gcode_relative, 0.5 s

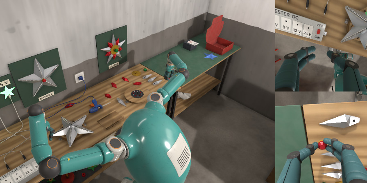R 251 -772 62, 0 -1 -100, 23 97 -1, 14, tips 0 -15 144, 12 14 145, -12 19 146. L 459 374 209, 0 0 -100, 0 -100 0, 30, tips 0 24 146, 12 -23 147, -12 -23 147. Base. Camera -394 791 1223, 41 -66 -62, -84 -54 2

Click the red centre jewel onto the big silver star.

T1 G91 G1 X31.7 Y92.1 Z44.5 A0.0 B-0.3 C-3.0 S0.0
T1 M100 (thumb) 0.0 9.2 -8.3
T1 M100 (index) 0.0 -7.7 -4.5
T1 M100 (middle) 0.0 -9.1 -6.1
